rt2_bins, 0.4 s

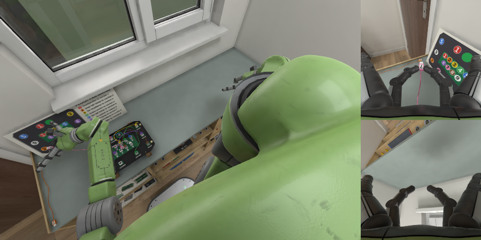R 323 -622 209, 44 -24 -87, 48 88 0, 126, tips 18 -98 131, 18 104 128, -18 21 146, -18 -22 147. L 582 284 197, 42 85 -32, 90 -44 0, 126, tips 18 102 129, 18 -104 128, -18 -11 146, -18 13 147. Base. Camera 85 -41 788, 39 -29 -87, -60 -80 0

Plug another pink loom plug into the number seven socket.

0 128 128 128 128 128 128 0 128 128 128 128 128 128 128 128 128 128 128 128 111 92 185 155 116 140 0 128 128 128 128 128 128 128 128 128 128 128 128 128 128 128
